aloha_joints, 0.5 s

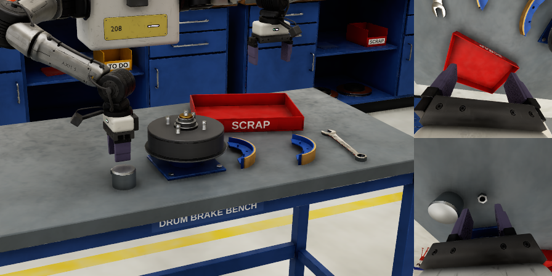R joints 92 35 -113 85 94 -68 -40, 586 -215 56, 1 0 -100, -100 1 -1, 45. L joints 103 56 -98 114 98 -90 58, 471 268 227, 0 0 -100, 0 -100 0, 94. Torso joints 311. Base. Camera 2049 -641 682, -85 39 -36, 41 91 1
[1.792, 0.975, -1.703, 1.991, 1.704, -1.568, 1.007, 1.00, 1.607, 0.607, -1.980, 1.489, 1.633, -1.181, -0.698, 0.48, 0.311, 0.000, 0.000, 0.000]

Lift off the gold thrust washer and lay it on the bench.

[1.794, 0.976, -1.702, 1.991, 1.706, -1.570, 1.006, 1.00, 1.740, 0.432, -1.893, 1.454, 1.755, -1.341, -0.587, 0.48, 0.311, 0.000, 0.000, 0.000]
